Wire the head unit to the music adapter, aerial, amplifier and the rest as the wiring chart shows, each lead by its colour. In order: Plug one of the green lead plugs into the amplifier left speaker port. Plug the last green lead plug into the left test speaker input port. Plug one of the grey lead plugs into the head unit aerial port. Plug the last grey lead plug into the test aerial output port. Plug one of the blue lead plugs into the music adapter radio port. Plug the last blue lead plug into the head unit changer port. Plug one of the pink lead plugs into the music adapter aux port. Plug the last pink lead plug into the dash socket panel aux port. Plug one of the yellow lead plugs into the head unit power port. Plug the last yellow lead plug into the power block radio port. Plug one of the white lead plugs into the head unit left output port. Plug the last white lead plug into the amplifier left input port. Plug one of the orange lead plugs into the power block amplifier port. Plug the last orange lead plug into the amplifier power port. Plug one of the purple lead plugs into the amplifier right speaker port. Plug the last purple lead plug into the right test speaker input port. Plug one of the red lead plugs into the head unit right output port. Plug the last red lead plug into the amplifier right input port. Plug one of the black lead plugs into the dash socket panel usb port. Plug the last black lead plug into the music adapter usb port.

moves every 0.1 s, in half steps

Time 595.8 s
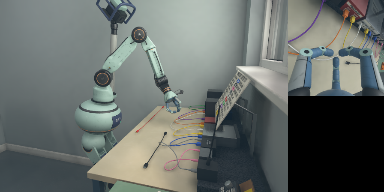C512 R549599565535579449446473420015t500485633i513508633m487508632e491470592

R381502480502562506500
R381502480502562506500
R381502480501562504500
R380504479502560503500
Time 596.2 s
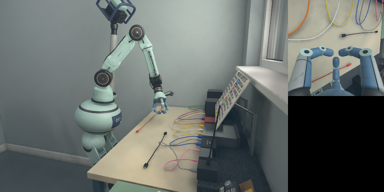C512 R523599560508580440417472451015t500485633i513508633m487508632e488467592

R382508478503558505500
R390518479503552505500
R401528481502546503500
R421536485501538502500
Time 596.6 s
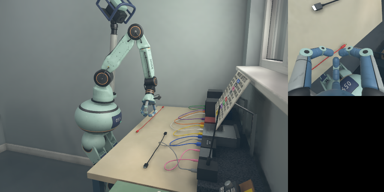C512 R498602555484581444405471485015t500485633i513508633m487508632e487467588

R439542488501528502500
R454542492501516502500
R466538496
R482520498500502500500
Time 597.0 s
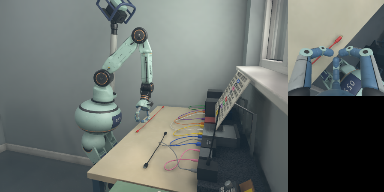C512 R487611554476581447405470498015t500485633i513508633m487508632e494473585

R494506499
hold
hold
R499512484502500499500
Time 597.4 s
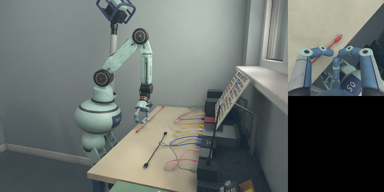C512 R487612553476581447404471498015t500485633i513508633m487508632e495474585

R497524466
R497526459502498499500
R497524463
R495524474
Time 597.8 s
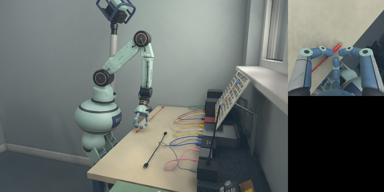C512 R486618545476582448404471498015t500485633i513508633m487508632e498479578

R497522488
R498518497
R499514498t500505500i496497500m504498500
R500508500
